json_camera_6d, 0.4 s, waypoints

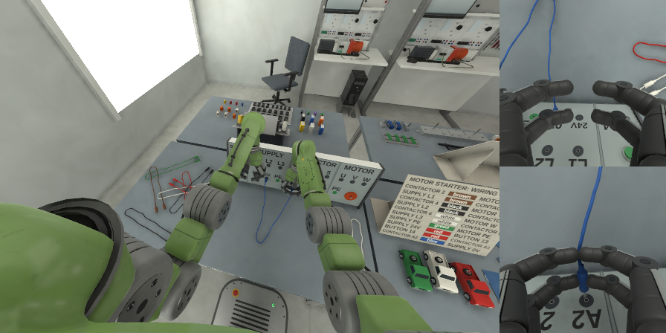R 206 127 829, -4 76 65, -95 -22 20, 0, tips 19 -11 129, 18 4 131, -18 11 132, -18 -11 133. L 0 47 735, -5 76 65, -97 -19 15, 19, tips 19 17 131, 18 -18 130, -18 -18 130, -18 18 130. Base. Head 14 50. Camera 1652, 0 -64 -77
{"right": {"position": [0.206, 0.127, 0.829], "rotation": [-0.298, 0.609, -0.735, -0.954, -0.225, 0.200], "gripper": 0.000, "thumb": [0.019, -0.011, 0.129], "index": [0.018, 0.004, 0.131], "middle": [-0.018, 0.011, 0.132], "ring": [-0.018, -0.011, 0.133]}, "left": {"position": [0.000, 0.047, 0.735], "rotation": [-0.239, 0.622, -0.745, -0.970, -0.190, 0.153], "gripper": 0.019, "thumb": [0.019, 0.017, 0.131], "index": [0.018, -0.018, 0.130], "middle": [-0.018, -0.018, 0.130], "ring": [-0.018, 0.018, 0.130]}, "base": [0.000, 0.000, 0.000], "head": [0.252, 0.875]}

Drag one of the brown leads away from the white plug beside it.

{"right": {"position": [0.207, 0.122, 0.843], "rotation": [-0.323, 0.611, -0.723, -0.946, -0.241, 0.218], "gripper": 0.000, "thumb": [0.018, -0.004, 0.125], "index": [0.018, -0.009, 0.121], "middle": [-0.018, -0.009, 0.120], "ring": [-0.018, 0.010, 0.120]}, "left": {"position": [0.000, 0.047, 0.736], "rotation": [-0.239, 0.622, -0.746, -0.970, -0.189, 0.153], "gripper": 0.019, "thumb": [0.019, 0.017, 0.131], "index": [0.018, -0.018, 0.130], "middle": [-0.018, -0.018, 0.130], "ring": [-0.018, 0.018, 0.130]}, "base": [0.000, 0.000, 0.000], "head": [0.252, 0.875]}
